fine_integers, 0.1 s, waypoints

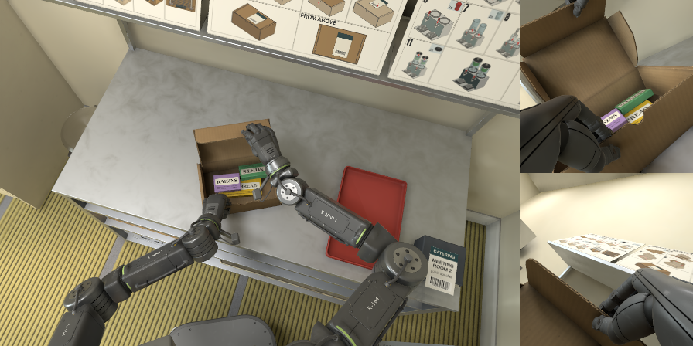R 634 -179 963, 77 36 -52, 49 18 85, 0, tips 14 34 104, 18 44 106, 3 43 105, -11 41 103, -23 39 92. L 499 -106 787, 22 -29 -93, -96 10 -25, 0, tips 13 -32 104, 18 -42 105, 4 -41 103, -10 -39 102, -23 -39 91. Base. Camera 158 -130 1829, 38 -7 -92, -13 -99 2
63405,-17878,96344,13127,19720,11366,0,1419,3388,10365,1764,4409,10607,324,4282,10464,-1125,4063,10283,-2305,3905,9155,49865,-10599,78659,20079,-23041,5758,0,1347,-3181,10357,1763,-4220,10544,364,-4054,10261,-1014,-3860,10175,-2280,-3883,9109,0,0,0

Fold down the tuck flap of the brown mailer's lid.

63181,-17864,96398,13169,19857,11318,5,1709,6266,8728,1584,2481,9728,423,3494,10098,-976,3551,10031,-2302,3945,9189,49885,-10556,78607,20074,-23105,5871,0,1009,-5630,9143,1597,-2370,9656,435,-3343,9782,-965,-3676,10062,-2263,-3947,9195,-9,-17,5
